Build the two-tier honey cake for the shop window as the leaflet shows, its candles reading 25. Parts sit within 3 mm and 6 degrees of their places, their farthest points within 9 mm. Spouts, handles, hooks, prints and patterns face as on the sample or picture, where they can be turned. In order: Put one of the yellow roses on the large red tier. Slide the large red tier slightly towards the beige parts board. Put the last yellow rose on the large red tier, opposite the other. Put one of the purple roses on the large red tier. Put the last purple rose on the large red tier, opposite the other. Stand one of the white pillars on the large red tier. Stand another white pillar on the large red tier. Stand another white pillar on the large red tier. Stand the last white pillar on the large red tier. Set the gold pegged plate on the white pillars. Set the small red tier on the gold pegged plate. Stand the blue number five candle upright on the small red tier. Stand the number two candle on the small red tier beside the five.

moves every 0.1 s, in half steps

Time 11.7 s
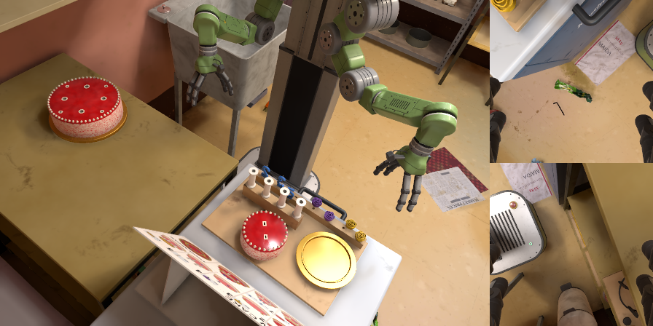C550 R488720509508596474417492444126t518426647i518574647m482574647r482426647e528693578 L629720420486597482483516597126t518574647i518426647m482426647r482574647e606686496

R500500502 L500498502t500499500i500501500m500501500r500499500
R502500500500492502500t500506500i500494500m500494500r500506500 L504498494t500494500i500506500m500506500r500494500
R504498496498480506500t500512500i500489500m500489500r500511500 L511496481t500488500i500512500m500512500r500488500
R505496488497458512500t500511500i500489500m500489500r500511500 L522494457498504498500t500489500i500512500m500512500r500488500
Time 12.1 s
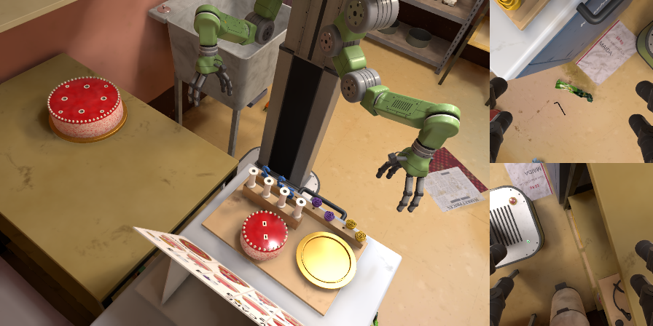C550 R489720508508596474423489437114t518435647i518565647m482565647r482435647e528693578 L631720417486597482484516597114t518565647i518435647m482435647r482565647e607685494

R509494482495436518500t500509499i500490499m500490499r500511499 L533494434498510498500t500491500i500511500m500511500r500489500
R515494475493418522500t500506500i500489500m500489500r500511500 L536490412496528496500t500494500i500511500m500511500r500489500
R517494473493408524500t500505500i500489500m500489500r500511500 L532486399492550492500t500495500i500511500m500511500r500489500
R517492473491404526500t500506500i500488500m500488500r500512500 L514484405487574487500t500495500i500511500m500511500r500489500
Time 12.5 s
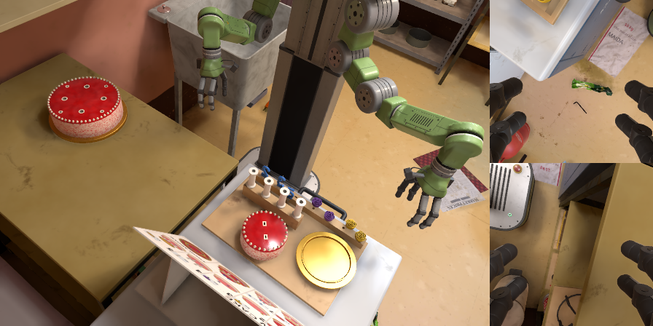C550 R492718503508596474475477406093t518443647i518553647m482553647r482448647e526691577 L638718398485597482510519598092t518557647i518448647m482448647r482552647e615681478

R515492473491404526500t500507500i500489500m500489500r500511500 L493482426483592483500t500493500i500511500m500511500r500489500
R513492473491404526500t500508500i500489500m500489500r500511500 L472484453481604481500t500492500i500511500m500511500r500489500
R513492475491402526500t500508500i500488500m500488500r500512500e485500487 L457484474481608481500t500491500i500512500m500512500r500488500e487478487
R515492475491402526500t500508500i500488500m500488500r500512500e492508490 L448486490481608481500t500491500i500512500m500512500r500488500e480480503
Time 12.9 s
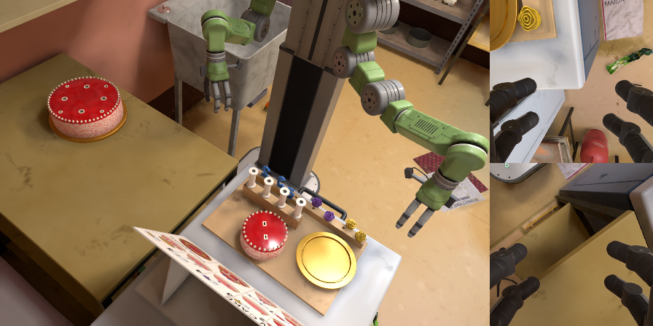C550 R495717496508596474546473415070t518453647i518539647m482539647r482461647e523689575 L632715389485597482575523562069t518547647i518461647m482461647r482539647e615675470

R515492475491404526500t500509500i500488500m500488500r500512500 L444488500481608481500t500491500i500512500m500512500r500488500
R515492473491404526500t500509500i500488500m500488500r500512500 L440492509481608481500t500492500i500512500m500512500r500488500
R517492473491402526500t500511500i500488500m500488500r500511500e489502480 L437492515481608483500t500490500i500511500m500511500r500489500
R517492473491402528500t500512500i500494500m500494500r500506500e489504480 L435490519481608483500t500488500i500506500m500506500r500494500e475512521
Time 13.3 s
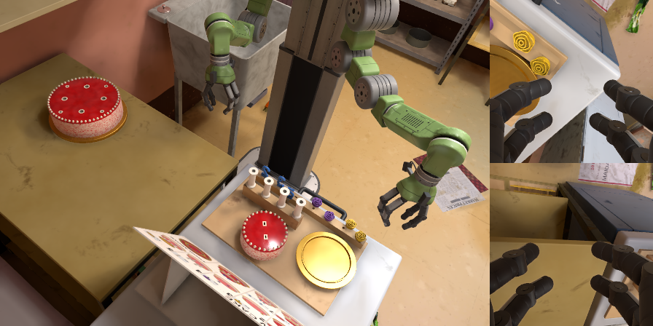C550 R498716490508596473593484467044t518465647i518525647m482525647r482475647e521688572 L619714390484597481598514488044t518535647i518475647m482475647r482525647e610673473

R515492475491402528500t500512500i500495500m500495500r500505500e491498482 L433492525481608483500t500488500i500505500m500505500r500495500e477524521
R515490475491402526500t500505500r500502500e491494482 L427492529481608483500t500494499i500502499m500502499r500498499e475522523
R515490475491402526500t500508497i500484495m500484495r500516495e493494482 L425490531479608483500t500491497i500516495m500516495r500484495e475518527
R517492475491404528500t500503500i500499500m500499500r500501500e493502480 L425492533479608483500t500497500i500501500m500501500r500499500e477520527
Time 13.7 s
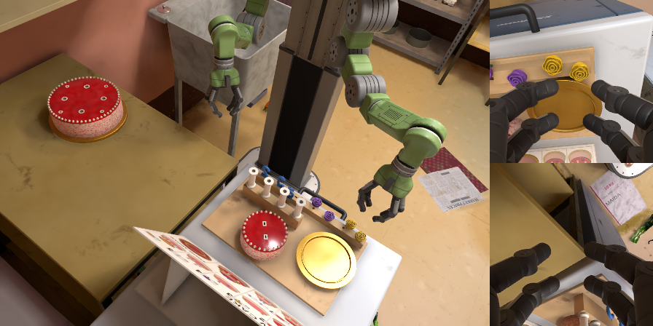C550 R501714485507596473596500528030t518474646i518520646m482520646r482480646e519688568 L606712395482597481570499428029t518525646i518480646m482480646r482520646e605677478

R517492473489404529500t500505499i500494498m500494498r500506498 L426492537479608483500t500495499i500507498m500507498r500493498e477520529
R517492473489404527500t500513496i500486494m500486494r500514494e495500480 L424494539479608483500t500486496i500515494m500515494r500485494e479518529
R515492473491402526500t500501501i500505501m500505501r500495501e495494480 L422492539479608483500t500499500i500495501m500495501r500505501e479514529
R515494475491402528500 L420494544479608483500t500503502e481516529
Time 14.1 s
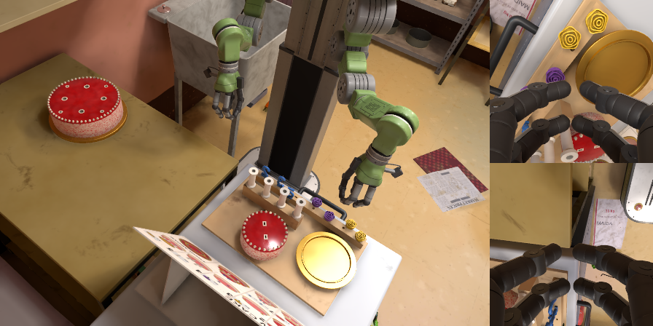C550 R505713479508596472554520582009t518484644i518509642m482509642r482491642e518687563 L590711402480596481499480402007t518515644i518492642m482491642r482509642e600681485

R515492473489404529500 L420492544477608485500e483512531
R517492473489404529500 L420496546477608485500e485514531
R517490473489404529500 L420494548475606485500e485510529
R517492475489402529500 L418494550475606485500e487512527
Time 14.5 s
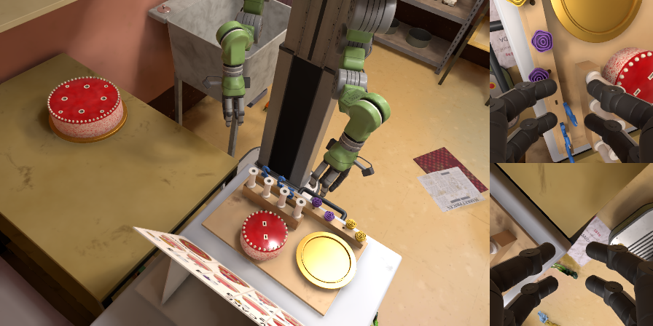C550 R509711472508595471475530592027t518478647i518522646m482522646r482478646e518683560 L571710412477596481423470443027t518522647i518479646m482479646r482521646e597684491

R515492475489404529500 L418496550475606485500e489508525
R515492473489404529500 L416496550475608485500e489508521
R517492473487404531500e500490490 L416494552473608487500e491504520
R517492473487404531500e500502494 L416496552473606487500e491504518
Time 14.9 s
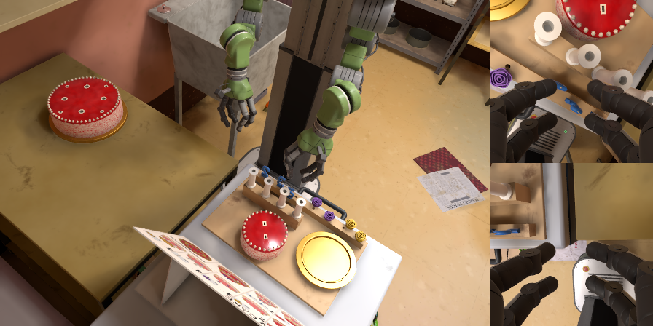C550 R511710467508595470423525558027t518478647i518522646m482522646r482478646e518679557 L555709421474595482403476509027t518522647i518478646m482478646r482522646e595685496

R517492473487404531500e500504490 L416494554471606487500e489504513
R515490473489408529500 L418494552473602487500
R513492475491414526500 L424494549473594489500
R511494481491430522500 L438496541480576493500
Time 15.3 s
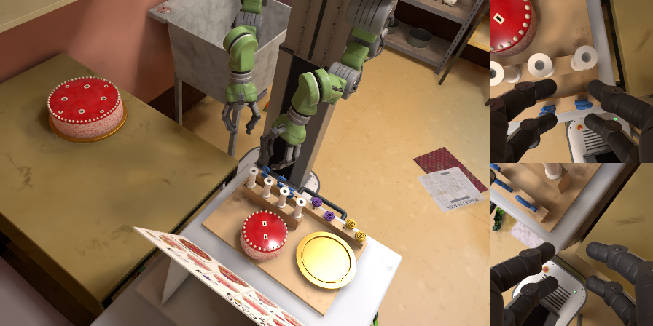C550 R515709461510594468401506489027t518478647i518522646m482522646r482478646e517678552 L536708432471594484439495579027t518522647i518478646m482478646r482522646e592685499

R509496488493450516500 L457498528486552497500
R506496496496472510500 L477498517492530498500
R504498500498488504500
L500498504
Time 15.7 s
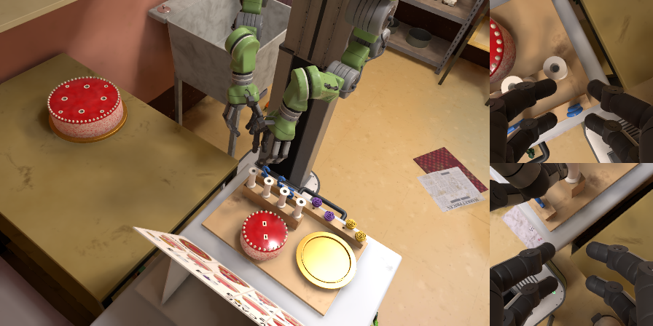C550 R516708459510594468404500471027t518478647i518522646m482522646r482478646e518678551 L531708435470594485455500589027t518522647i518478646m482478646r482522646e592685499

R500498502
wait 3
R500498504
L500498504
hold
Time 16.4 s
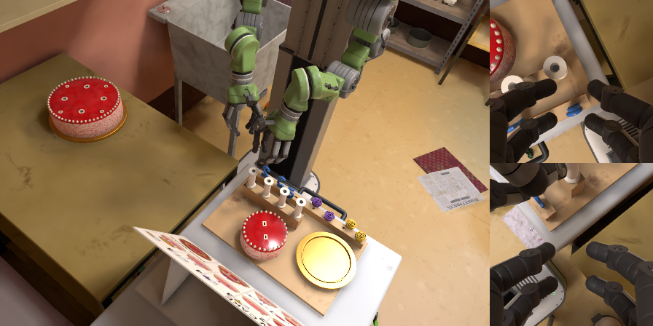C550 R516708460510594467404500471027t518478647i518522646m482522646r482478646e517678551 L532708435470594485455500589027t518522647i518478646m482478646r482522646e592685499

hold
L502498502
B502503505
B505511518
B510522535
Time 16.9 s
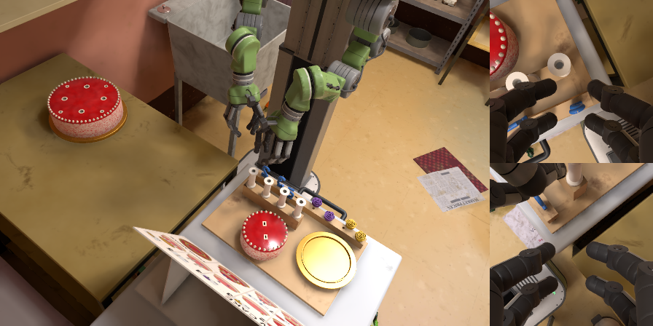C550 R518708458511594467405500469027t518478647i518522646m482522646r482478646e518678548 L534708434470594484453500588027t518522647i518478646m482478646r482522646e594685498

B515533551
B518540562
B519544568
B519545568
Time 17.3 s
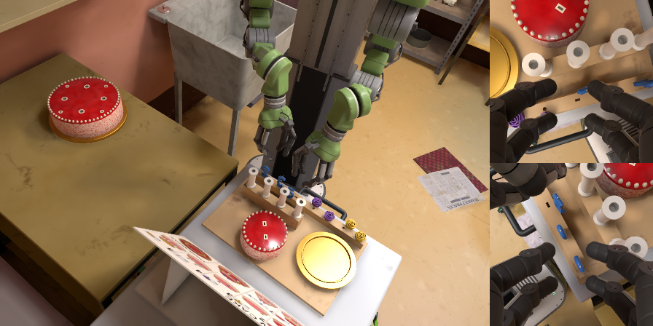C550 R545708435516594470411500454027t518478647i518522646m482522646r482478646e529678525 L565708414473594480439500579027t518522647i518478646m482478646r482522646e612685489

B518542564
B515534554
B511524540
B506513522
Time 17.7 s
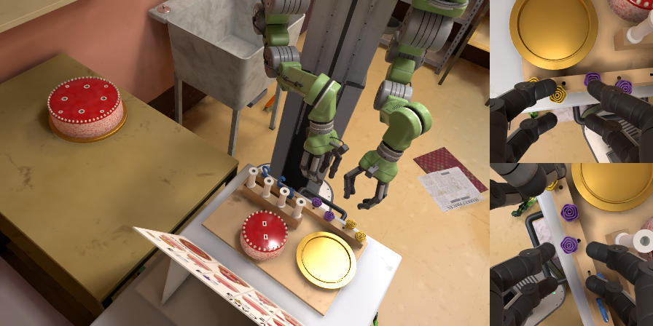C550 R574708418520594473420500440027t518478647i518522646m482522646r482478646e543678506 L597708401476594476427499569027t518522647i518478646m482478646r482522646e631685483

hold
hold
hold
hold
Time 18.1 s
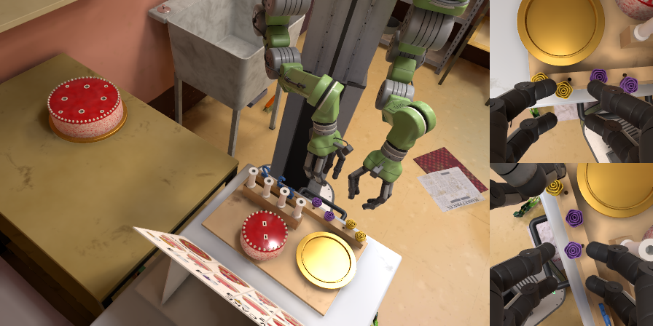C550 R574708419521594473420500439027t518478647i518522646m482522646r482478646e544678505 L598708401477594475427500568027t518522647i518478646m482478646r482522646e632685482

hold
hold
hold
hold
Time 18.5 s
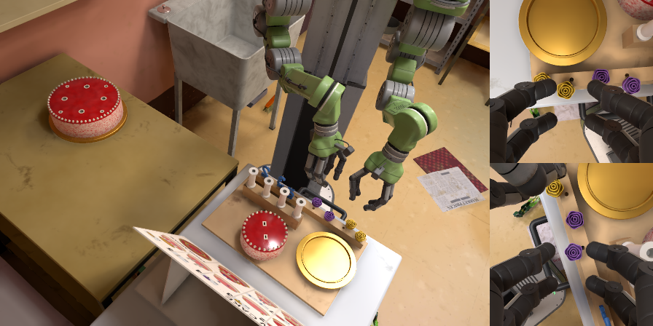C550 R575708418520594473420500439027t518478647i518522646m482522646r482478646e544678504 L599708400477594475426500568027t518522647i518478646m482478646r482522646e632685482

hold
hold
R498510502500498500500t500503500i500498500m500498500r500502500 L500510502500502500500t500497500i500502500m500502500r500498500
R500522500500496500500t500504499i500495499m500495499r500505499e500518498 L502522498500506500500t500496499i500505499m500505499r500495499e500502500
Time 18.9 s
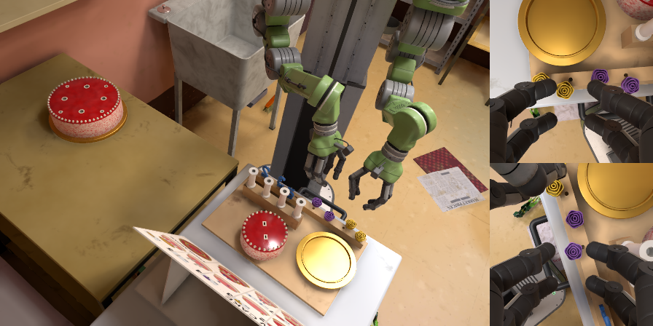C550 R575709418521594473421500439027t518479647i518521646m482521646r482478646e544678504 L598709401477594475427500568026t518521647i518479646m482479646r482521646e632685482

R500542498500492500500t500515495i500480493m500480493r500520493 L504542494500510500500t500486495i500520493m500520493r500481493
R500556496500488500500t500501500i500499500m500499500r500501500 L504556494500512500500t500499500i500501500m500501500r500499500
R498564496500486500500t500509497i500488496m500488496r500512496 L504564494498514500500t500490497i500512496m500512496r500488496
R498562498498488500500t500494503i500508504m500508504r500492504 L504562494498514500500t500506503i500492504m500492504r500508504
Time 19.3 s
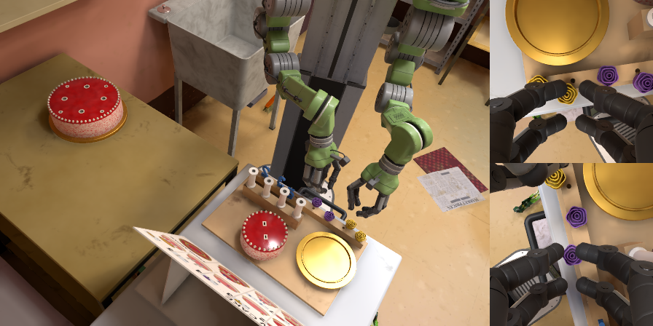C550 R575719417523594475426500433010t518486645i518512644m482512644r482488644e544683504 L599720399475594477433500574010t518514645i518488644m482488644r482512644e633688483

R498548500498490500500 L502548496498510500500
R498532500t500494502i500508503m500508503r500492503 L502530498500506500500
R500514502500496498500 L502514502500504500500i500496501m500496501
R500504502 L500504502
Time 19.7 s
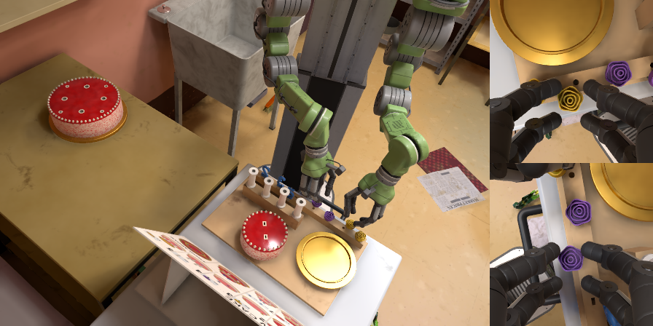C550 R575727417524594476429500429019t518482647i518517647m482517647r482483647e543686505 L599727398474594479437500578019t518518647i518483647m482483647r482518647e633691483

R500498502500500500500
hold
hold
R500508502 L502506502
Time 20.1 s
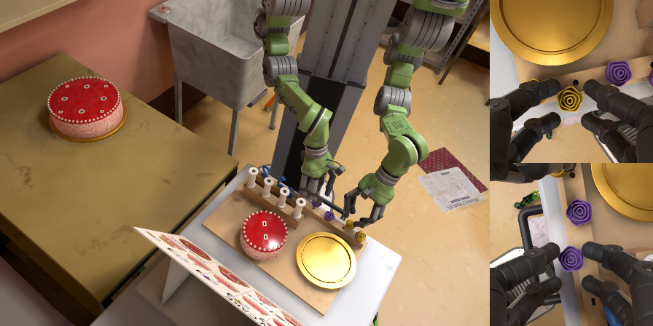C550 R575727417524594476429500429019t518482647i518518647m482518647r482482647e543686505 L599727398474594479437500578020t518518647i518482647m482482647r482518647e633691483

R500518502 L504516502
R502528500 L504528502
R502532500t500503500i500497500m500497500r500503500 L502532502t500496500i500503500m500503500r500497500
R500530502t500505500i500495500m500495500r500505500 L502528502t500494500i500505500m500505500r500495500
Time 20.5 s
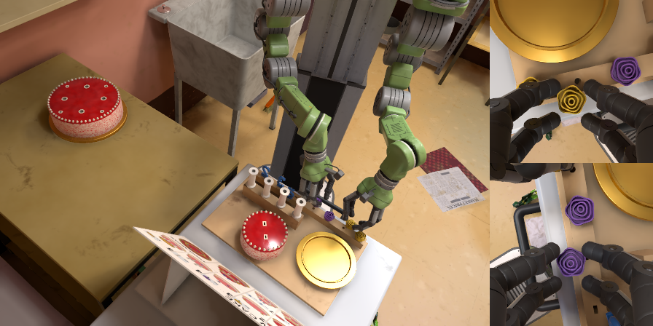C550 R575732416524594476429500429018t518483647i518517647m482517647r482483647e543688505 L600732398474594479437500578019t518518647i518482647m482482647r482518647e633693484

R500520502t500505500i500495500m500495500r500505500 L502520502t500494500i500505500m500505500r500495500
R500510502t500505500i500495500m500495500r500505500 L500510504t500494500i500505500m500505500r500494500
Rt500505500i500495500m500495500r500505500e500522500 Lt500494500i500505500m500505500r500494500
Rt500505500i500495500m500495500r500505500e500520498 Lt500494500i500506500m500505500r500494500e500498500
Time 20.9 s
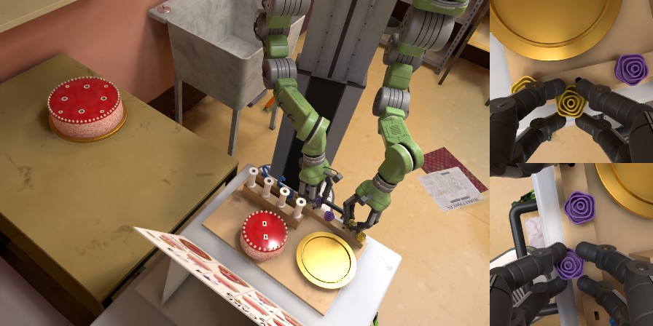C550 R575735416524594476429500429006t518490647i518511647m482512647r482488647e543689506 L600735398473594478437500578007t519510647i518487647m482488647r482511647e633694485

Rt500505500i500495500m500495500r500505500 Lt500494500m500506500r500494500
Rt500505500i500494500m500495500r500506500 Lt500495499i500508499m500506500r500494500
Rm500495500 Lt500496498i500505498m500503499r500497499
Rt500503499i500495498m500497499r500504498 Lt500491496i500511495m500510495r500490495
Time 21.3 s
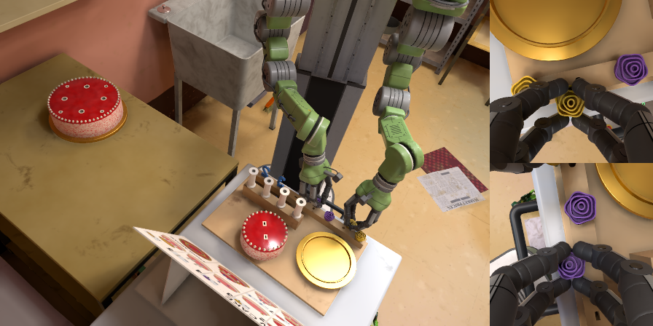C550 R575735416524594475429500429001t519492648i518509648m482508647r482492648e543691505 L600735398473594478437500578002t519507648i518489648m482491648r482508648e633693485

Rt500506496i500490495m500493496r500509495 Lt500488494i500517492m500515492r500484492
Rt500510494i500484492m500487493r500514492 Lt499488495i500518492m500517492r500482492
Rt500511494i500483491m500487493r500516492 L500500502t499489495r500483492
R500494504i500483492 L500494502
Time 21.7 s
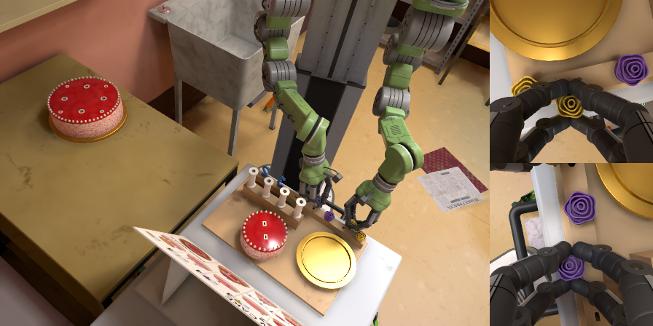C550 R575735416524594476429500429000t520494646i518509647m482505645r482493646e543691505 L600735398473594479437500578000t519504646i518491647m482493646r482506647e633693485

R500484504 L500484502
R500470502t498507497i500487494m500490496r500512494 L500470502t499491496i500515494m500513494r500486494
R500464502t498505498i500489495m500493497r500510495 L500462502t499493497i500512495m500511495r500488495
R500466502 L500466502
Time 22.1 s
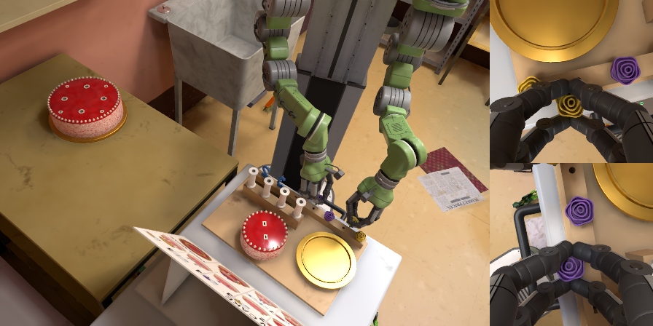C550 R575730416524594476429500429000t520495646i518508646m482505645r482493646e544689505 L600730398473594479437500578000t520504647i518491647m482494646r482505647e633692484

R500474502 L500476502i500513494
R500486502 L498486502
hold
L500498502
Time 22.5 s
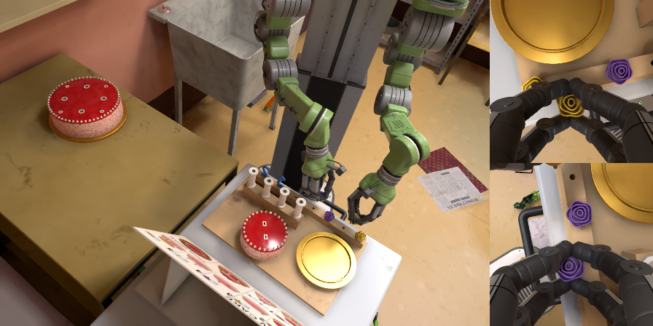C550 R575727416524594476429500429000t520495646i518508646m482505645r482493646e544688504 L600727398474594479437500578000t520504647i518492647m482494646r482505647e633691484

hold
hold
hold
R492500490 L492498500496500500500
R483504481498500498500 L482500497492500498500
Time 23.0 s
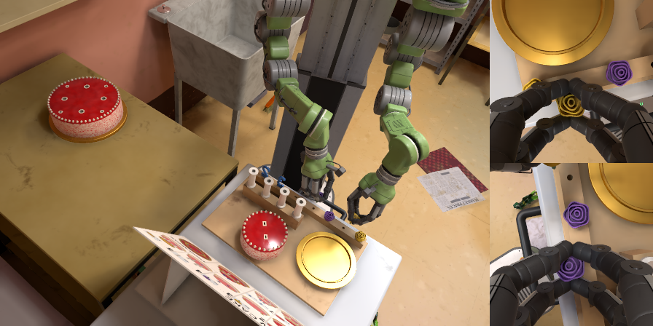C550 R574727415524594476429500429000t520495646i518508646m482505645r482493646e544688503 L599727398474594477437501578000t520504647i518492647m482494646r482505647e633691484

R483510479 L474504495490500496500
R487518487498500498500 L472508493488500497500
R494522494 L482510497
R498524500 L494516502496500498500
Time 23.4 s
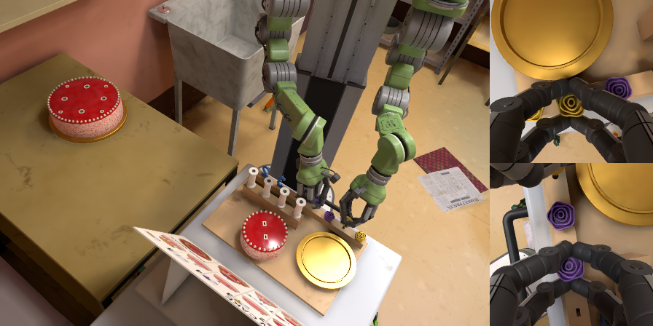C550 R572730412526593475429501429000t520495646i518508646m482505645r482493646e543689502 L595729396476593472437507578000t520504647i518492647m482494646r482505647e632693485

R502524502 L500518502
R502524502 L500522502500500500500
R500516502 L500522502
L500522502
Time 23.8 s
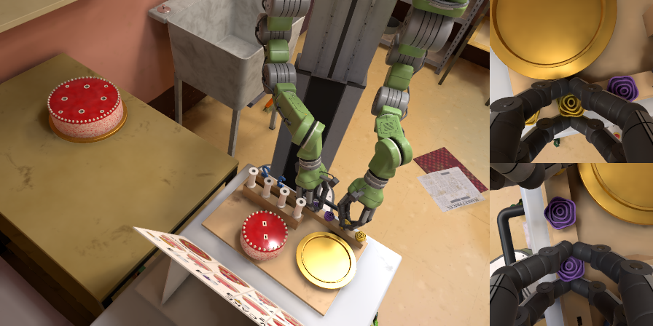C550 R572735412526593475429500429000t520495646i518508646m482505645r482493646e543691502 L595734397476593471437508577000t520504647i518492647m482494646r482505647e633694486

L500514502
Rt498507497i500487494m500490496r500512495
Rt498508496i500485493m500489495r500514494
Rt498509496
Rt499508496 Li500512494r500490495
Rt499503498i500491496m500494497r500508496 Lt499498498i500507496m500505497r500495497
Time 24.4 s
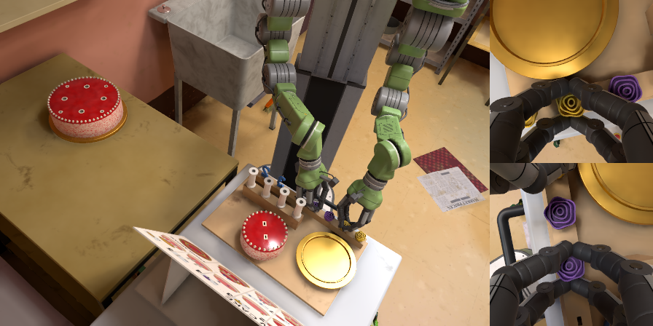C550 R572735412526593475429500429000t520495646i518508647m482505645r482493646e543691502 L595735397476593471437508577000t520504647i518492647m482494646r482505646e633695486

Rt499494500i500502499m500505500r500497499 Lt499507499i500498498m500496499r500505499
Rt499488501i500509500m500512501r500490501 Lt499513500i500491499m500489500r500512500
Rt499487501i500511500m500512501r500488501 Lt499513500i500490500m500489501r500513500
Rt498489501i500512501m500511502r500488502 Lt499511501i500491501r500513501
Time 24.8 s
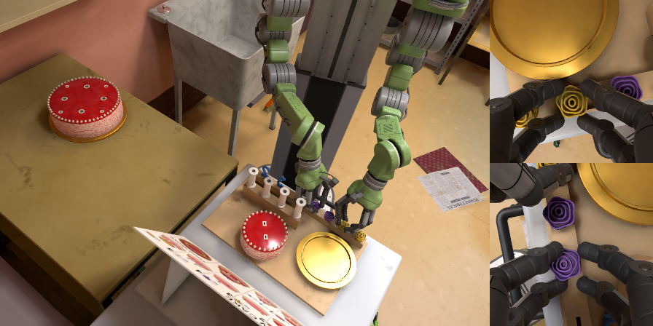C550 R572735412525593475429500429016t519484646i518515646m482514645r482487645e543691502 L595735397476593471437508577016t519517646i518484646m482484646r482516646e633695486

Rt498492501i500505501m500508502r500489502 Lt499505501i500496501r500506501
Rt499498500i500501500m500507502r500494501 Lt500501500r500501500
Rt500502500m500507502r500500501 Lt500498500
Rm500507502r500503500 Lr500498500
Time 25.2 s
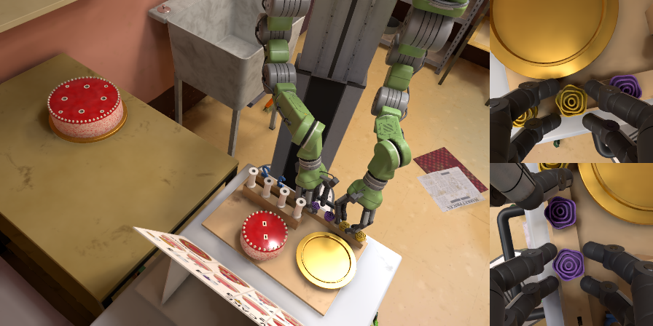C550 R572735412525593475429500429022t518481647i518518647m482518646r482479647e543691502 L595735397476593471437508577021t519519647i518482647m482483646r482519646e633695486

Rm500507502 Lt500499500
Rm500499500
Rm500497499
Rm500496499
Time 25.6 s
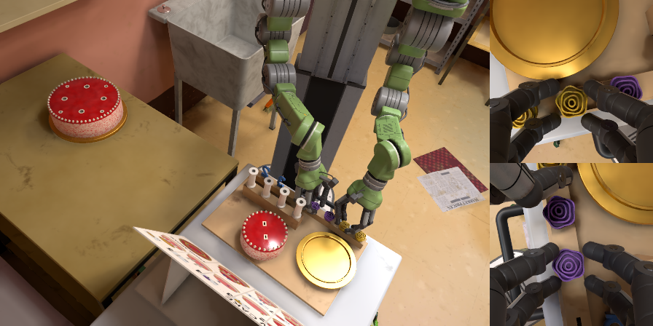C550 R572735412525593475429500429021t518482647i518518646m482520647r482482647e543691502 L595735397476593471437508577020t519518647i518482647m482483646r482518646e633695486

hold
L500492502
L500478500500498500500
R500492502 L508462496504490498500t500506500i500495500m500494500r500506500
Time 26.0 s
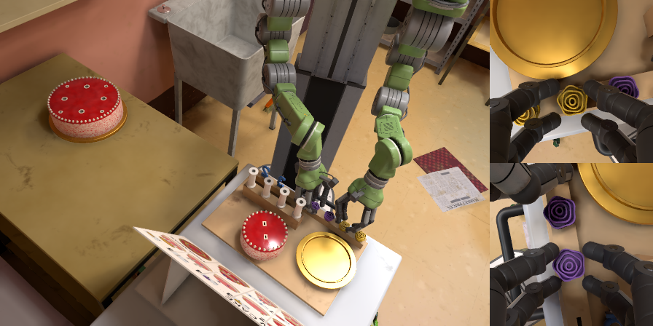C550 R572735412526593475429500429021t518482647i518518646m482518646r482482647e543691502 L595732396476593471436508577021t519518647i518481647m482482646r482518646e633694486

R500480502 L519450487510476492500t500511500i500489500m500488500r500511500
R502462500 L531454477520462489500t500516500i500484500m500484500r500516500
R506442498 L539468468526450489500t500517500i500482500m500482500r500518500
R519432487498502500500 L546484464530442489500t500517500i500482500m500481500r500519500
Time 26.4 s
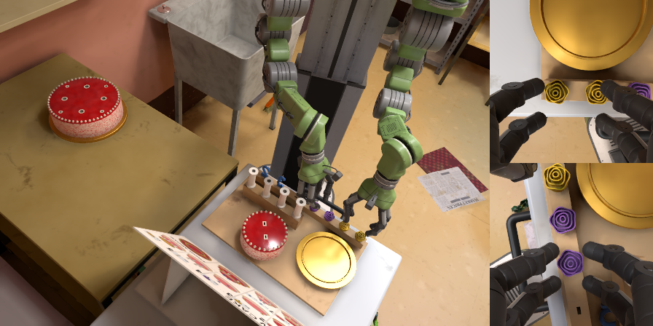C550 R573726411526593474429500430021t518482647i518518646m482518646r482482647e544689501 L602724391490598480417503556056t519537647i518464647m482465647r482535647e630688476

R543434470496506498500 L548490464532440493500t500518500i500481500m500481500r500519500
R564450455496508498500 L550492464532440497500t500518500i500481500m500481500r500519500
R578478445498510500500 L550492464532440501500t500518500i500481500m500481500r500519500
R576508447502510502500 L552492464532438505500t500515500i500481499m500481500r500519500
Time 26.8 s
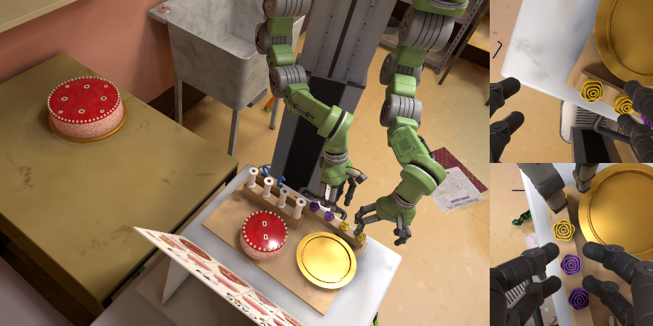C550 R586718401524593472425499434021t518482647i518518646m482518646r482482647e549685491 L613723384495600501401495515102t519559647i518441647m482441647r482559647e629680459

R558534459504508502500 L550492464530440507500t500517499i500482499m500482499r500518499
R537542476504506502500 L551492466529440511500
R516540491 L549492468525440515500t500507500e535464438
R502526502 L549492470523440519500t500503500m500498500r500502500e544466446
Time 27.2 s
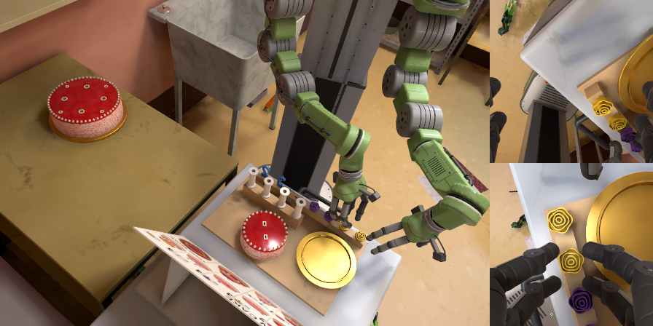C550 R593726396521594474423500437021t518482647i518518646m482518646r482482647e554684484 L622722377484597516404488475126t519573646i518426646m482427646r482573646e634672444

R498512504 L551492470521440521500t500501500
R498502504 L551494470519440523500
L551494470515440525500
L547496472513442525500
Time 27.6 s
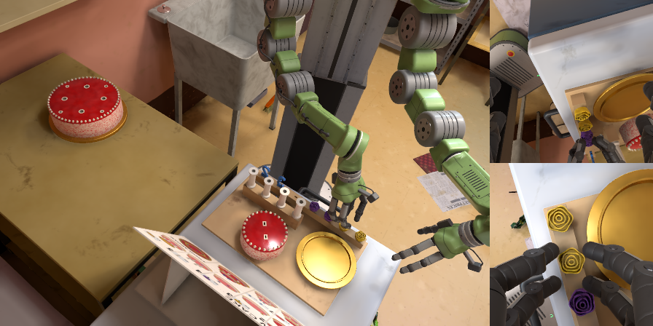C550 R593727397522594473423500437021t518482647i518518646m482518646r482482647e553685485 L633721370457589517431480431126t519574646i518426646m482426646r482574646e645670436

L543496476509446524500
L533496483505456520500
L522496489503468514500
L512498495502482508500
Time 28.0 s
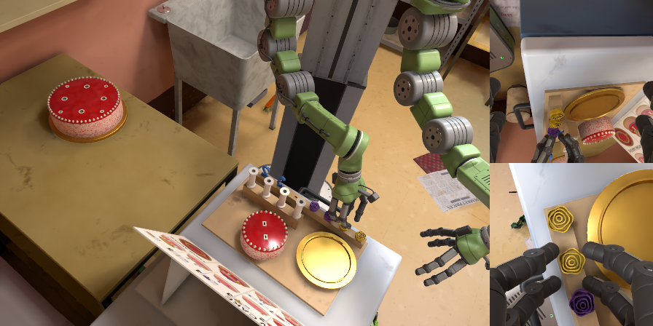C550 R593727397522594473423500437021t518482647i518518646m482518646r482482647e553685485 L639720366443582506456476413126t519574646i518426646m482426646r482574646e653675436

hold
hold
L498498502498500500500
hold
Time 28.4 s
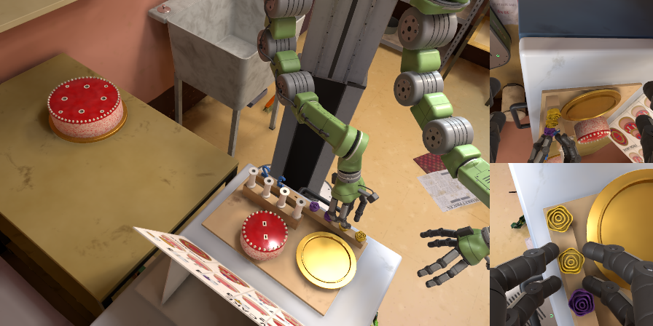C550 R593727397522594473423500437021t518482647i518518646m482518646r482482647e553685485 L640721365442581506458475413126t519574646i518426646m482426646r482574646e654676436

hold
R498506504
R498514504
R498524504
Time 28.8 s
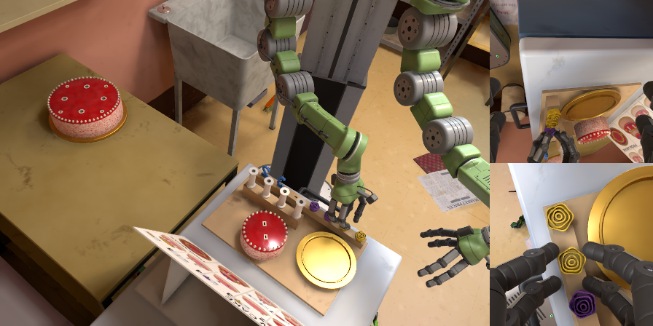C550 R593729397522594473423500437021t518482647i518518646m482518646r482482647e553685485 L640721365442581505458475413126t519574646i518426646m482426646r482574646e654676436

R498530502t500503500i500498500m500498500r500504500
R498528502t500506500i500495500m500495500r500506500
R498520502r500506499
Rt500506499i500495500m500495500r500506499
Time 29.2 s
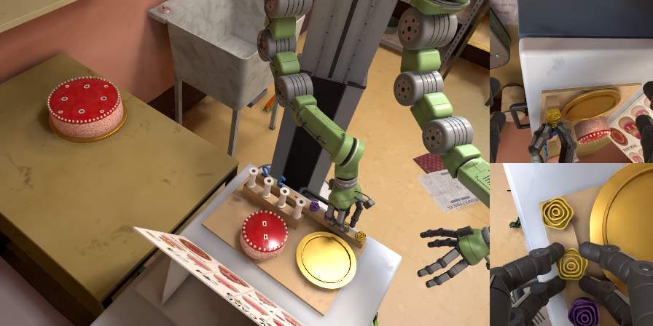C550 R593735397522594473423500437011t518487647i518514646m482514646r482487647e553687485 L640721365442581505457475413126t519574646i518426646m482426646r482574646e654676436

R498502504t500506500i500495500m500495500r500506500
Ri500495500m500495500r500505500
Rt500505500i500495500m500495500r500505500
Rt500505500i500498500m500495500r500500499
